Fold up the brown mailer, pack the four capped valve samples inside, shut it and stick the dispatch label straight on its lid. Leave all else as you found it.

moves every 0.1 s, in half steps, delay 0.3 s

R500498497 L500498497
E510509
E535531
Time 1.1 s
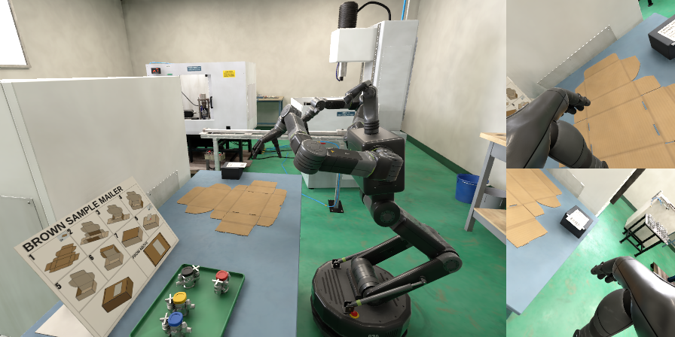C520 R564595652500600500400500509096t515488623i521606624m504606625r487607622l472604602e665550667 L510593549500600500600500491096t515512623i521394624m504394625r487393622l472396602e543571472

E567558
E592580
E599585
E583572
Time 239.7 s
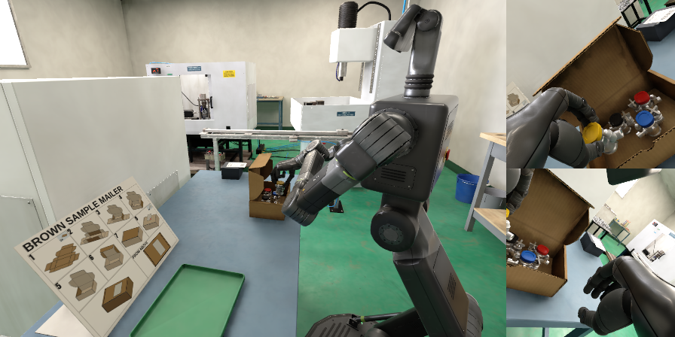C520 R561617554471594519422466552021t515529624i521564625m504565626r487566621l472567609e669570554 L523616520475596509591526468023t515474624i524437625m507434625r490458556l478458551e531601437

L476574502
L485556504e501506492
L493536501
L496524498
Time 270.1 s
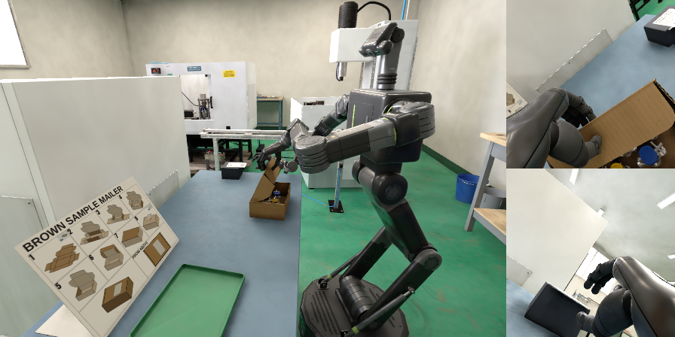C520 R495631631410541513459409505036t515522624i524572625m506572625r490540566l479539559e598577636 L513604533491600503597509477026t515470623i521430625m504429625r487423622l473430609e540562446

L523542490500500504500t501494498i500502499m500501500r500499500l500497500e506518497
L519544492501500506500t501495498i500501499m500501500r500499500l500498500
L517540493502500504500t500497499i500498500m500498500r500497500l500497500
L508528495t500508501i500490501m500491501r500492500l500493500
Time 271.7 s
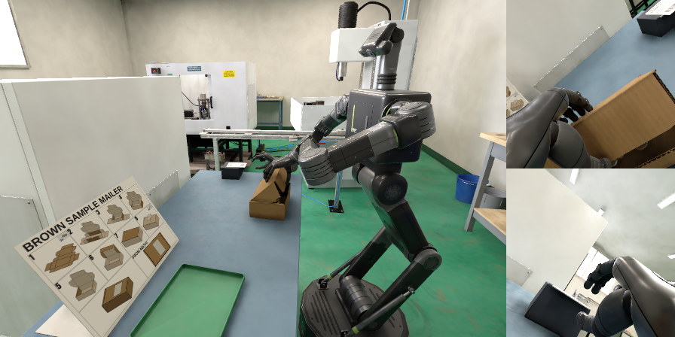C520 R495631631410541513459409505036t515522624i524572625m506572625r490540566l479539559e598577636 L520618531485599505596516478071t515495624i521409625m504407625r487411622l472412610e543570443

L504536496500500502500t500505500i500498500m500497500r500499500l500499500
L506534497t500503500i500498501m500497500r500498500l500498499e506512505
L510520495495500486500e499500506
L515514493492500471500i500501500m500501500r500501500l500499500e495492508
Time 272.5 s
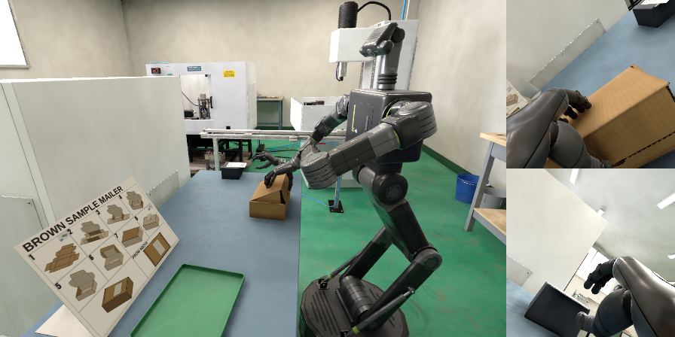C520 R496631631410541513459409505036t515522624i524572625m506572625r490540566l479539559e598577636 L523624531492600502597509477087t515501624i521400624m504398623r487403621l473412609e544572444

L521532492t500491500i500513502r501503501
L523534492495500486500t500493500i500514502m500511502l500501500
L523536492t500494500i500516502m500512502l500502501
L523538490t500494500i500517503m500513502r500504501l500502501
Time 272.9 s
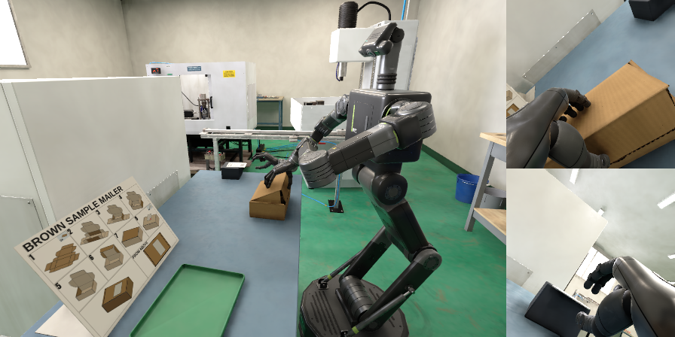C520 R495631631410541513459409505036t515522624i524572625m506572625r490540566l479539559e598577636 L524624531495600501597505477079t515491625i521398623m504395623r487401621l472407608e544572444

L525540490i500518503m500514502r500504501
L527544490r500504501
L527550490r500504501
L529548490
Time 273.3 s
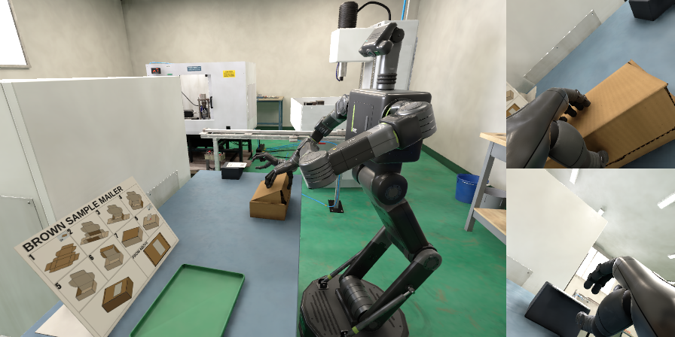C520 R495631631410541513459409505036t515522624i524572625m506572625r490540566l479539559e598577636 L524624530494600501597506478078t515488625i521396623m504393623r487399621l472410609e544573444

L527532490t500497500
L521516486494504477500t500501500i500519503m500516503r500505502
L502512476494516477500
L487512465496528480500e496474451
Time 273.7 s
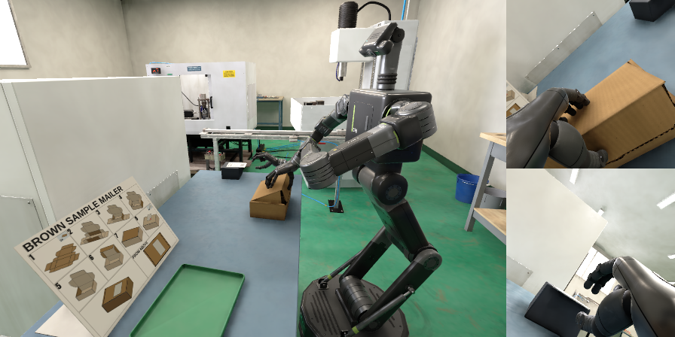C520 R496631631410541513459409505036t515522624i524572625m506572625r490540566l479539559e598577636 L526624530494600501597506478079t515488625i521395623m504392623r487398620l472410609e545573444

L478512456496534482500t499497500l500501500
L472512451493536483500t499495500
L468510453495536486500t498492500i499511502m499507501
L466510455495536488500t497490500
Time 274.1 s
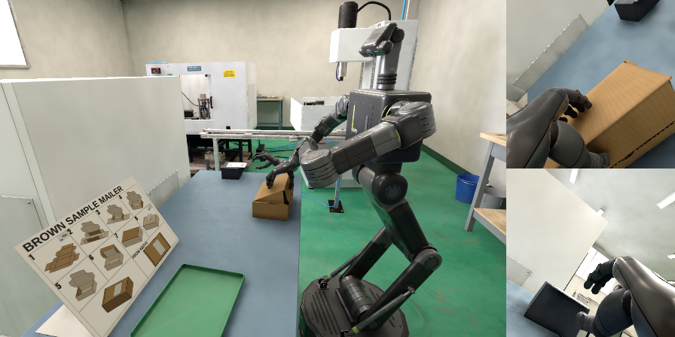C520 R496631631410541513460409505036t515522624i524572625m506572625r490540566l479539559e598577636 L524623526501600500592499460076t517494625i522404624m505401625r487402622l472411609e544568436

L466508457495536488500t497488499i499511501
L465500459495536490500
L467500459497536490500t498488499i499510500m500504500
L467498459497536490500t498486499i500512500m501505500l500501500
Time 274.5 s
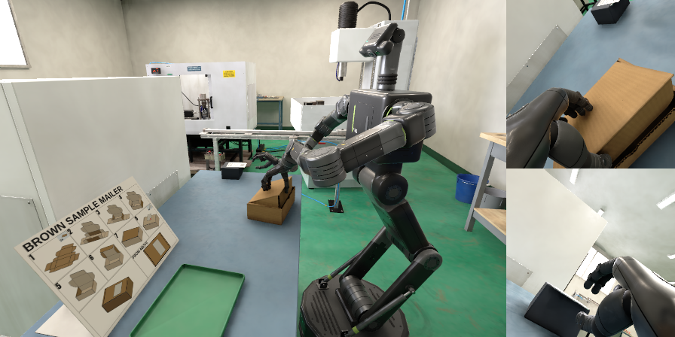C520 R496631631410541513459409505036t515522624i524572625m506572625r490540566l479539559e598577636 L518623518506600497578494437072t518493625i521407625m504405625r487402622l472411609e545562425

L467498459497536492500t497485499i500513500m501506500l500502500e497468490
L467498461497538492500t498483499i500514501m501506500
L467498461497538492500t498483498i500514500m500507500r500501500l500502500
L467498461497538492500t498482498i500515500m500507500
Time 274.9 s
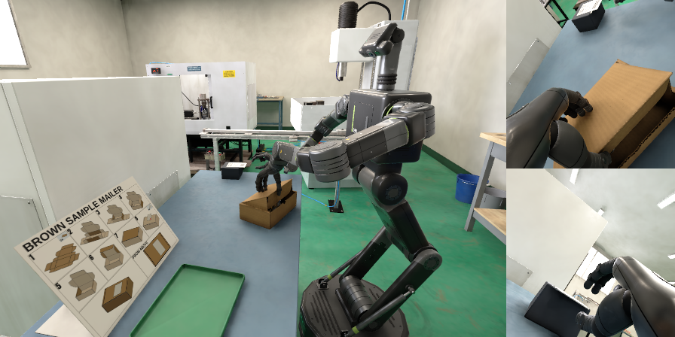C520 R495631631410541513459409505036t515522624i524572625m506572625r490540566l479539559e598577636 L511621510510599495559490420067t519490624i521409625m504407625r487402622l472412609e546556420

L467498461497538494500t498482498i500516500m500507500
L473498466497534494500t498481497i500516500m500508500r500501500l500502500
L486502479496520496500t498480496i500517499m500508499l500503500
Lt498480496i500517499m500508500r500502500
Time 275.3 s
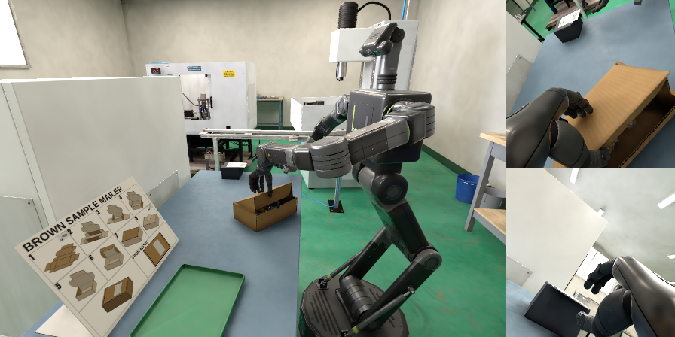C520 R495631631410541513459409505036t515522624i524572625m506572625r490540566l479539559e598577636 L504619503511599492535488407058t519484624i521412625m504410625r487403622l472415609e546555419

Lt499479495i500518498m500508499l500502500
Lt499478495i500519498m501508499r500502500
hold
Lt499477495i500519499m501508500r500502500
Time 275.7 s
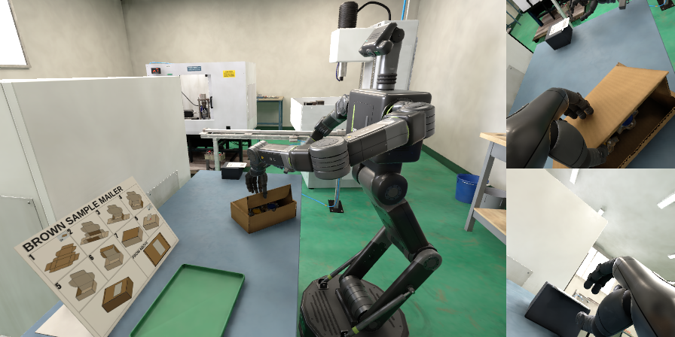C520 R495631631410541513459409505036t515522624i524572625m506572625r490540566l479539559e598577636 L502619501512599491527489404052t518481624i521414625m504413625r487404622l472418609e545555420

Lt499477494i500520498r500503500
L504508498494500497500t499476494
L511506509494488495500t499475493i500520498m500508499r500503500
L518506520494474495500
L524508526494470497500t502474493i500521497m500510499r500503500l500501500e491484511
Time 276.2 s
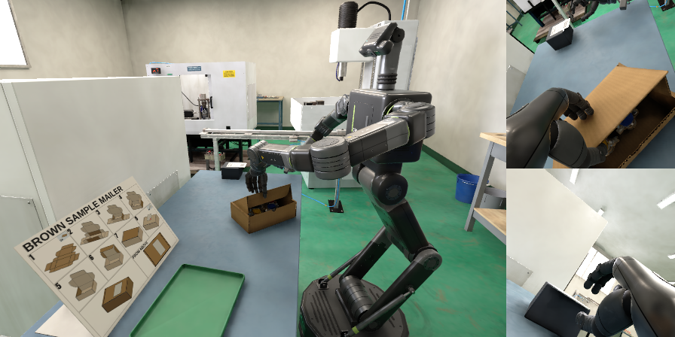C520 R495631631410541513459409505036t515522624i524572625m506572625r490540566l479539559e598577636 L502618501511599492527489404049t518479624i521415625m504414625r487407622l472418609e546555419

L524508526494468497500r500503500l500504500e491482511
L522508526494468495500e491488515
L522510526494468495500t505476493r500503500e490490517
L522512526492468497500r500503500
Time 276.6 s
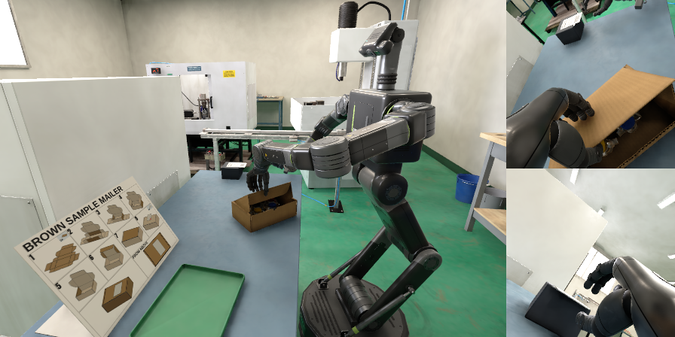C520 R495631631410541513459409505036t515522624i524572625m506572625r490540566l479539559e598577636 L504618505513599495544490411044t512476623i522419625m504416625r487410622l472419609e545552419

L522512524492468497500r500504499
L522512524494468495500
L522514526495468494500r500504500
L522514526495468494500r500504500
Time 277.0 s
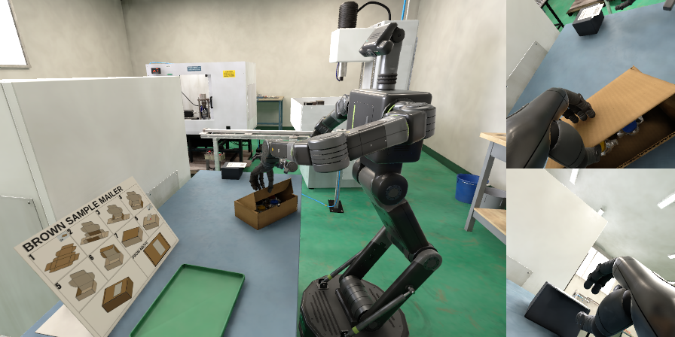C520 R495631631410541513459409505036t515522624i524572625m506572625r490540566l479539559e598577636 L508617511514599498563490423041t510475622i522422625m505417625r487414622l472422609e544551421

L522514526493468493500
L520514526493468493500r500504500
L520514526495468494500
L520514526495468494500r500504500
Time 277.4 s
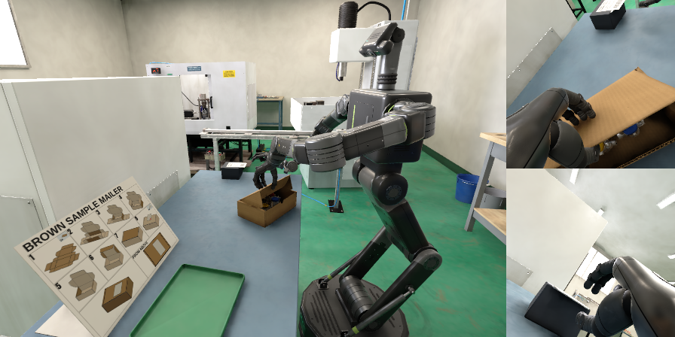C520 R495631631410541513459409505036t515522624i524572625m506572625r490540566l479539559e598577636 L511617517514599502579490439040t509475622i522423625m505417624r487419621l472422609e542553426

L518514524495472494500e488506545
L511512513495482492500
L506512501495492492500
L504512496
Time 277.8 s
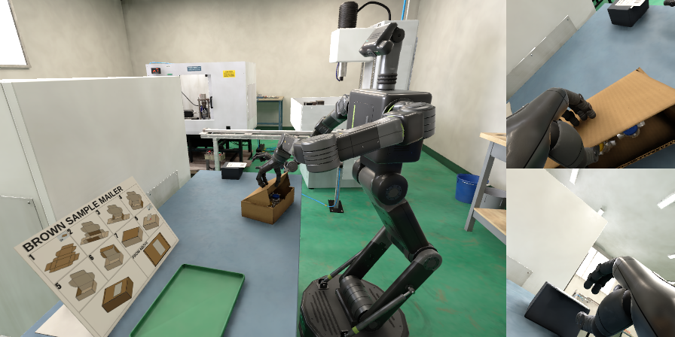C520 R496631631410541513459409505036t515522624i524572625m506572625r490540566l479539559e598577636 L514617523513599505590490457040t508475622i522423625m505417624r487420621l472422609e541555433

hold
L504512496495494492500
L506508499495486492500
L508504499495478492500
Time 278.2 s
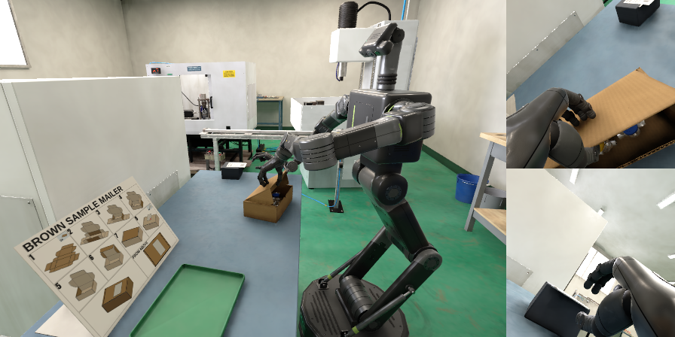C520 R495631631410541513459409505036t515522624i524572625m506572625r490540566l479539559e598577636 L515617525513599506591490461039t509475622i522423625m505417624r487420622l472422609e540555433

L510506501497472492500
L508508501497470492500
L510510501497470492500t508476493i499516497m499511499l500503500
L508512501497472494500
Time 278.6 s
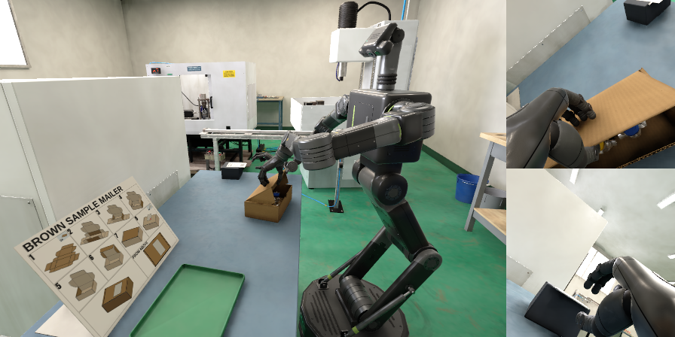C520 R495631631410541513459409505036t515522624i524572625m506572625r490540566l479539559e598577636 L516616525513599507595490472037t509473622i522425625m505418625r488419622l472422609e540555436

hold
L506512497
L506512497497496490500
hold
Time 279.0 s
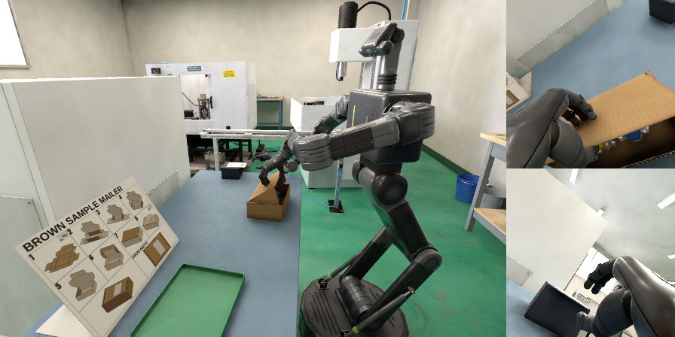C520 R495631631410541513459409505036t515522624i524572625m506572625r490540566l479539559e598577636 L516616526511599509599491487035t508473622i522427625m505418625r488419622l472425609e540557439

hold
L500498498500500500500
hold
Lt508476493i498515497m500511499r500504500l500502500
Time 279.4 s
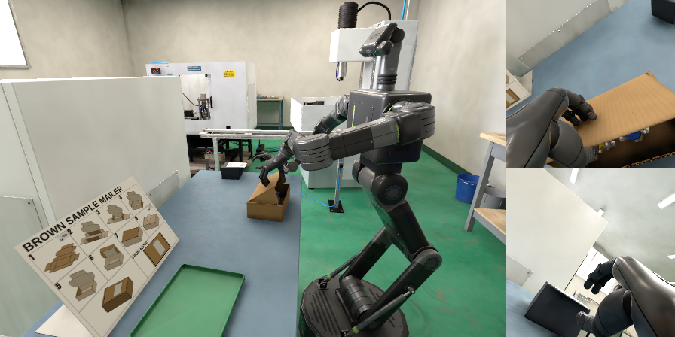C520 R495631631410541513459409505036t515522624i524572625m506572625r490540566l479539559e598577636 L516616526511599509599490487035t508473622i522427625m505418625r488419622l472425609e540557439

L502508498i498515497m500511498r500504499l500503500
hold
L504512498t505484496i499511498m500509499r500503500
L508520497495500494500t504490498i499508498m500506499r500501500
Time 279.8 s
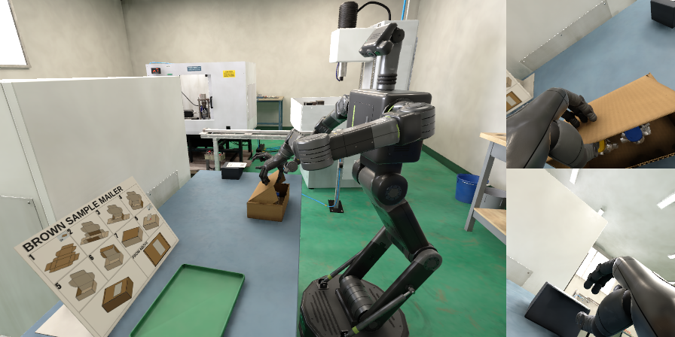C520 R495631631410541513459409505036t515522624i524572625m506572625r490540566l479539559e598577636 L516615526508599510599493487029t510469622i522429625m504421625r488423621l472427609e540556438

L512524497494500495500t502494499i499504499m500503500
L510520497494502499500t501497499i499500500m500501500r500499500
L508516499496504502500t501496498i500499500m500499500l500499500
L506512499498506504500t501496498i500498500m500498500r500497500l500498500
L504510498498506504500r500498500
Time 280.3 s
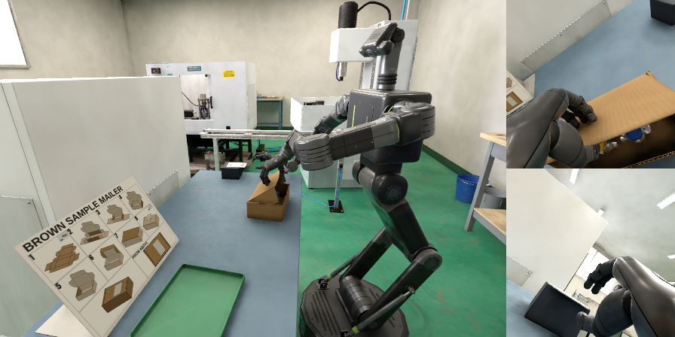C520 R496631631410541513459409505036t515522624i524572625m506572625r490540566l479539559e598577636 L517616526507599508599495486034t509475623i522430624m504422625r488424621l472428609e540557439

L504508498497506506500t501495499i500498501m500498500r500498500l500498500
L504506500497506508500t502501500i500493501m500494500r500494500l500492500
L502506500497506508500t505508501i500489501m500493501r500493500l501492500
L500504500497506508500t506508501m500495501r500496500l500493500
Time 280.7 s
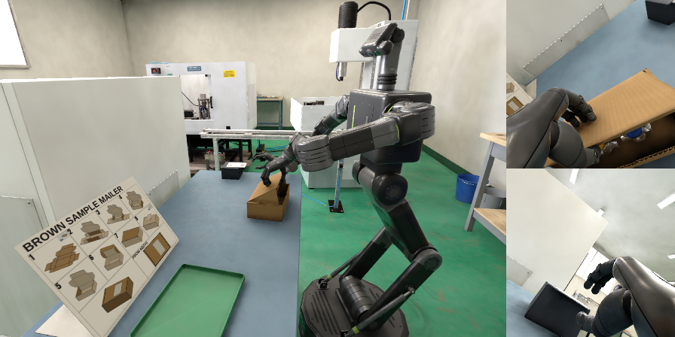C520 R495631631410541513459409505036t515522624i524572625m506572625r490540566l479539559e598577636 L517618526501600506598500482039t509478623i522428624m504420625r487421621l472426609e540558439

L502502498499506510500t507511501i500490500m500495500r500496500l500493500
L504502498499504510500t505508501i499493500m500497500
L504502496499504510500t504509500i499492500m500496500r500496500l500495500
L504500498499506508500t502507500i500497500r500499500
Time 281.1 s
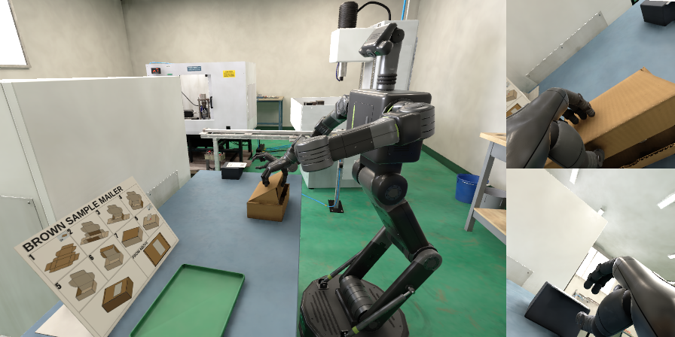C520 R495631631410541513459409505036t515522624i524572625m506572625r490540566l479539559e598577636 L518619526495600505597506478057t513487624i521417625m504413626r487415621l472417609e540558439

Li500502500
L500500498500500502500t499493500m500502500r500503500l501502500
Lt498488500i500504500m500503500
Lt498487500
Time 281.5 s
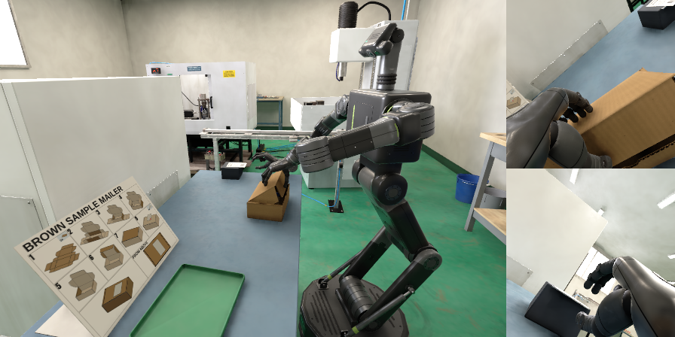C520 R495631631410541513459409505036t515522624i524572625m506572625r490540566l479539559e598577636 L518619526489599504596512474074t518498624i521409625m504409625r487412621l472411609e540559439

Lt499492500i500504500m500504499r500502500l500501500
Lt500494500i500505501m500505500r500503500l500502500
Lt500494500i500505500m500504500l500503500
hold
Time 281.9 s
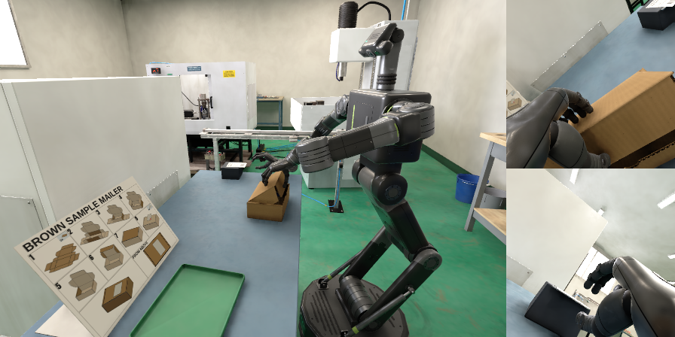C520 R495631631410541513459409505036t515522624i524572625m506572625r490540566l479539559e598577636 L518619526488599504596513475065t516490624i521411625m504410625r487414621l473413609e540559439

hold
Lt501495500i500505500m500504500r500502500l500501500
Lt501496500i500504500
L502504498500500502500t500498500i500502500m500502500r500501500e498496504
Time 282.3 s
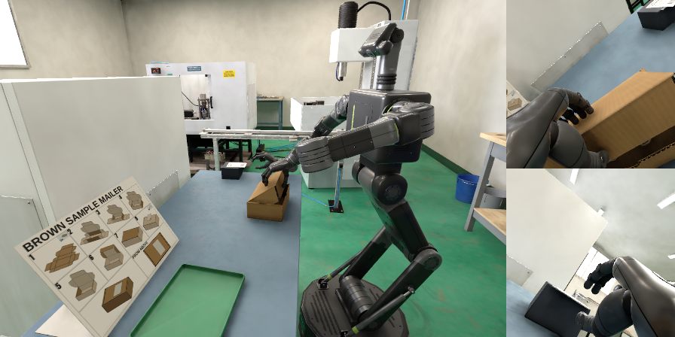C520 R495631631410541513459409505036t515522624i524572625m506572625r490540566l479539559e598577636 L518619526488599504596513474061t516488625i521413625m504412625r487416621l473416609e540559439

L504514498502500504500t499500500i500499500m500499500r500499500l500499500
L504522498501498506500t500501500
L504526498501498506500t500501500i500498500m500498500r500497500l500498500
L504526498503500506500r500499500l500499500
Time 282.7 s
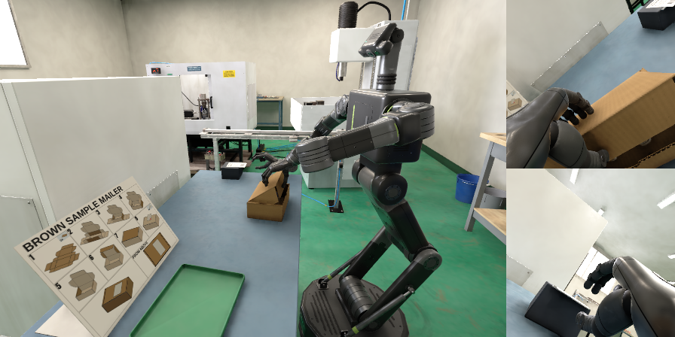C520 R495631631410541513459409505036t515522624i524572625m506572625r490540566l479539559e598577636 L518620526486599504596514474060t517488625i521414625m504413625r487417621l473417609e540559440

L504526498503500506500i500499500m500499500r500498500l500499500
L504520498502500504500t500507500i500493500m500494500r500492500l500495499
L500512498t499509499i500492500m500493500l500493499
Lt499509499i500493500m500493500
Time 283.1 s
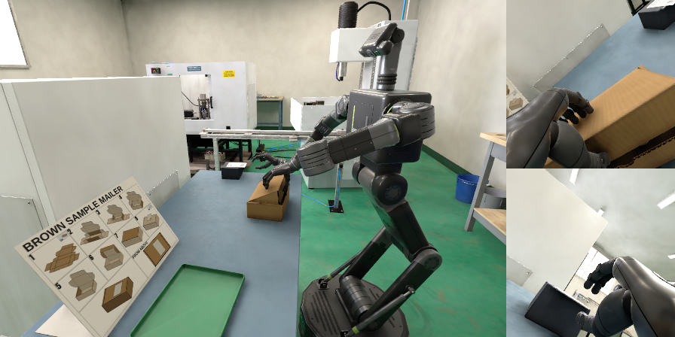C520 R495631631410541513459409505036t515522624i524572625m506572625r490540566l479539559e598577636 L519624526481598506595520475066t516492625i521411625m504410625r487415621l473415609e541563440

Lt499506499
Lt499501500l500498499
L504500496499500494500t500494501i500503501m500501501r500502500l500499500
L508502497496498482500t500488501i500506501m500504500
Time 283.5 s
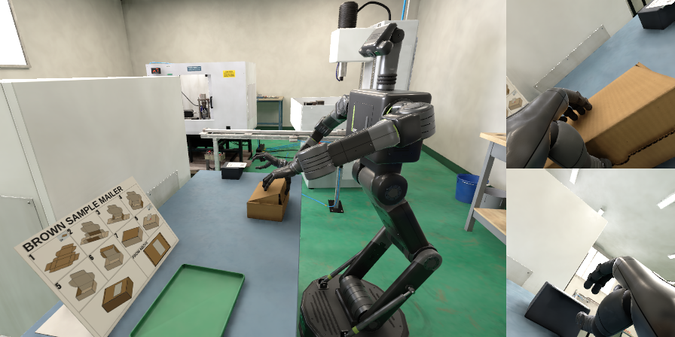C520 R495631631410541513459409505036t515522624i524572625m506572625r490540566l479539559e598577636 L519627526480598506595521475083t515501624i521403625m504402625r487407621l472408608e542564440

L512500495492498473500m500504500e493482509
L516498495491500469500i500506501r500500501l500498499e491476511
L514496497492500475500t500494500i500507500m500506500r500502500l500501500
L512502497t500494500i500507501m500506501
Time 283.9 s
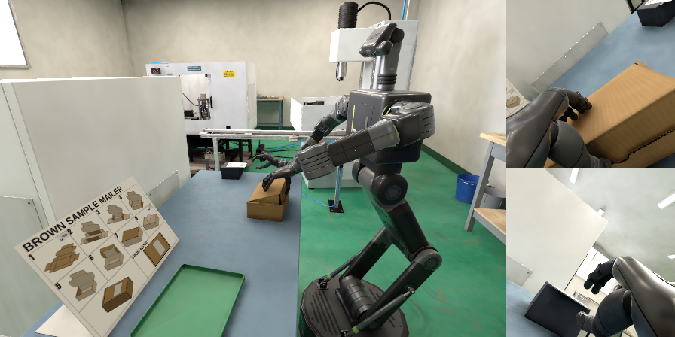C520 R495631631410541513459409505036t515522624i524572625m506572625r490540566l479539559e598577636 L520627526488599504596513476077t515495625i521403625m504401625r487408621l473407608e541563441

L510504497498500496500t500493499i500507500m500507500r500501500l500504502
L508506495t500492499i500508500m500507500r500502500
L508506497t500491499i500508500m500507500l500505501
L508508497t501491499i500510499m500507500r500502500
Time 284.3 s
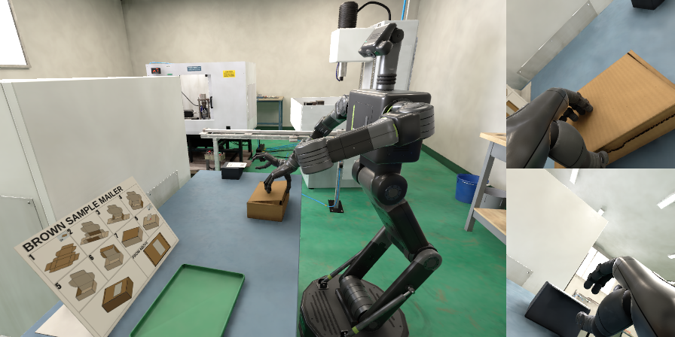C520 R495632631410541513459409505036t515522624i524572625m506572625r490540566l479539559e598577636 L523627525501600499597499475064t515487625i521410626m504405625r487410621l473408608e540561441

L508508497t501490498i500511499m500507499r500502500l500505500
L508508497t499510501i500503500m500505500r500507500
L506510497500500498500t499510501i500501500m500503500r500505500l500504500
L506512497t499510501m500504501r500507500
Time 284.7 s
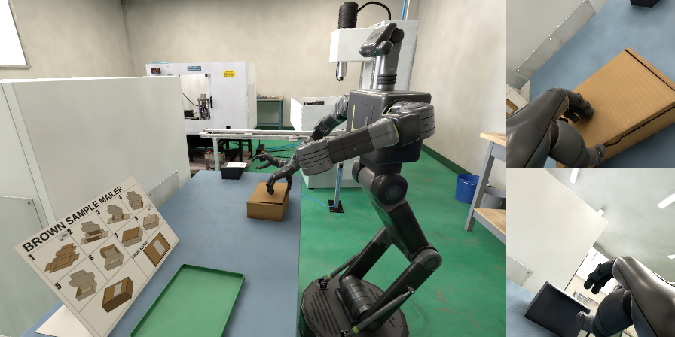C520 R495631631410541513459409505036t515522624i524572625m506572625r490540566l479539559e598577636 L524628525501600499597498475045t516476623i521418625m504415625r487412621l473414609e541562441

L504512496i500502500r500504500
hold
L504506496
Li500502500
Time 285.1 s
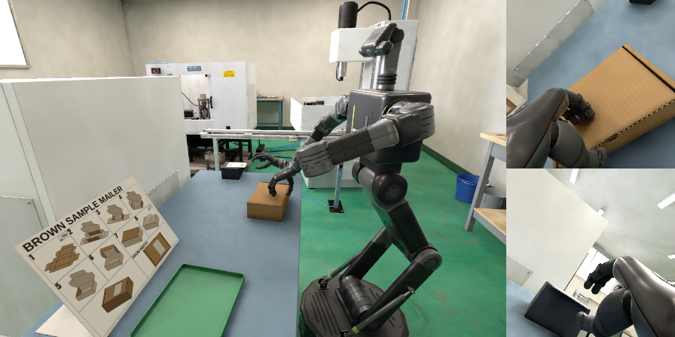C520 R495631631410541513459409505036t515522624i524572625m506572625r490540566l479539559e598577636 L525630525502600500597498475050t515485624i521420625m504420625r488419621l473418609e541563441

Li500503500
L504504496m499502500
L504500496m499503500
L502494496
L500488498i500503500m500502500
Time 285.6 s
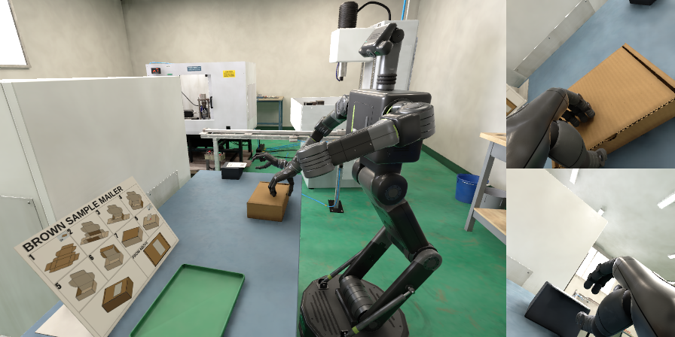C520 R495631631410541513459409505036t515522624i524572625m506572625r490540566l479539559e598577636 L526630525501600500597499475050t515485624i521420625m504420625r488421621l473418609e541563441

L500480498i500501500m501499500
L500476498i500499500
L500478498
hold
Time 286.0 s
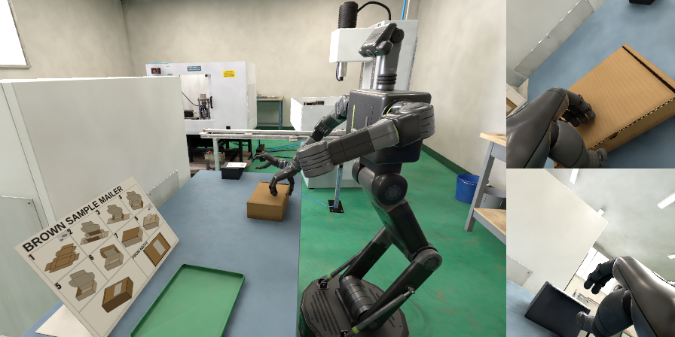C520 R495631631410541513459409505036t515522624i524572625m506572625r490540566l479539559e598577636 L526628524502600499597498475047t515485624i521423625m504423625r488421621l473418609e541562441

Li500499500
hold
hold
R490500499t500503500m500499500 L487496487498516498500t500497500i500502500m500501500r500501500l500501500e498480482
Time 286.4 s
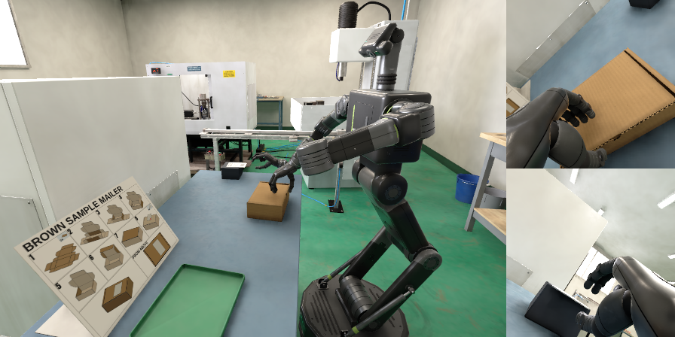C520 R495631631410541513459409505036t515522624i524572625m506572625r490540566l479539559e598577636 L526626524502600499597498475049t515485624i521422625m504421625r488421621l473418609e540561440

R478502502t501507499i500498500m500497499r500500498l500500499 L474492474498530496500t501492500i500504500m500502500r500502500l500502500e499466460
R472502502t500501500i500501500m500499500r499500500l500500501 L467490465501536494500t500498500i500501500m500501500l500502500e505466448
R474502502t500505499i500497500m500498500r500500499l500500499 L469492467501536494500t500493500i500504500m500503500r500502500l500503500e506470450
R474502502t500498501i500499501m500499501r500500501l500500501 L469492467501536494500t500502500i500501500m500502500r500502500l500502500e505468460
R474502504t500502500i500499500m500499500 L471492469501536494500t500501500m500502500r500502500l500502500e505464464
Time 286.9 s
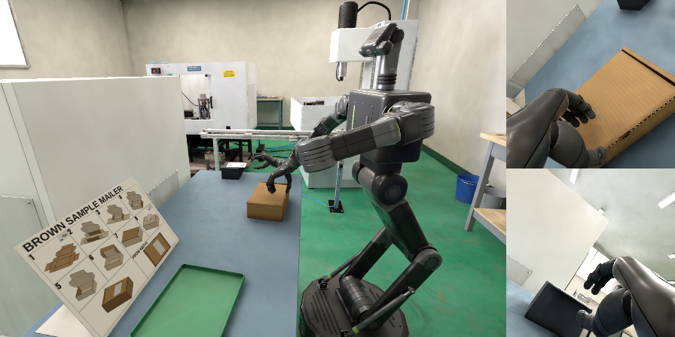C520 R491632632410541513460409505030t515526624i524571625m506570624r490540565l479539559e596579635 L522625520505600498591495459042t515480624i521424625m504423625r488422621l473420609e541556433

R476502502t500507499i500497499m500496499r500501498l500500499 L469490469501536494500t500502500r500502500
R478500500t500501500i500498500m500499500r500501500l500499500 L469490469500536496500t500499500i500501500m500502500r500502500l500502500
R482498500500502500500t500504499i500496499m500497499r500500499l500500499 L471492467500536496500t500496500i500502500m500501500
R486498501t500497501i500498501m500499501r500499501l500500501 L471492467501536494500t500499500m500502500r500502500l500502500
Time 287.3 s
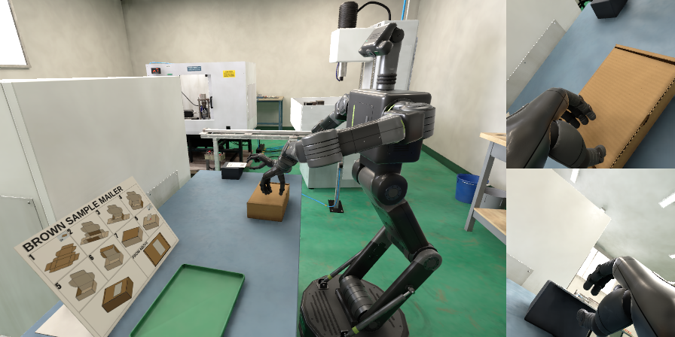C520 R485633632410541512459409505026t515528624i524569625m506569625r490540566l479539559e593582632 L515623514509600496576491436041t515481624i521425625m504425625r488424622l472423609e542548425

R488498501t500502500i499500500m500499500 L469490469501536494500t500498500m500501500
R488498501t500498501i500500501m500500501r500500501 L469490469498536496500t500493499i500504500m500503500r500502500l500502500
R488498501t500501500i500499500m500499500 L471490469498536496500t500499500i500501500m499500500r500502500l500502500
R488498501t500505499i500496499m500497499r500501498l501500498 L471492469500536496500t500495499i500503499m500502499r500502500l500502500
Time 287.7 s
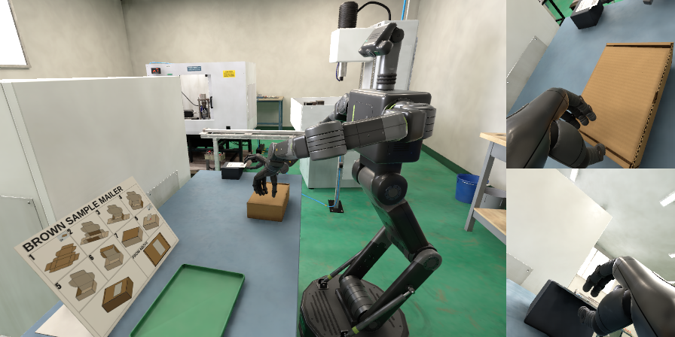C520 R482634633410541513459409506023t515529624i523567625m506567625r490540566l478539559e591584631 L508622507511599493557488418037t515479624i521427625m504427625r488427622l472425609e543543422

R488496501t500501500i500499500m500499500r499500500l501500500 L471492469501536494500t500501500i500501500m500502500l500502500
R488496499t500505499i500497499m500498499r500500499l500500499 L475492470501536494500t500497500i500502500m500501500r500501500
Rt500497501i501500501m500500501r500500501l500500501 L485492483500524498500t501492499i500505500m500502500
L497496494t501486496i500508498m500503499
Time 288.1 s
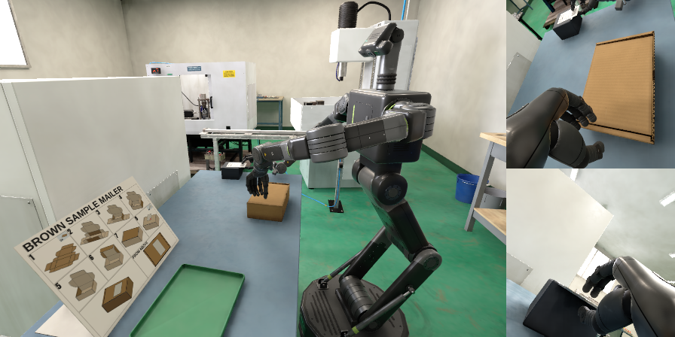C520 R479634633410541513459409506018t515532624i523564625m506565625r490540565l479539559e588585629 L501621501513599490533486407029t515474624i521430625m504429625r488429621l472427609e543547421

Lt500504501i500498501m500500501
Rt500502500i500497500m500498500 Lt499509502i500495501m500499501
Rt500505500i500493500m500495500
Rt500505500m500495500
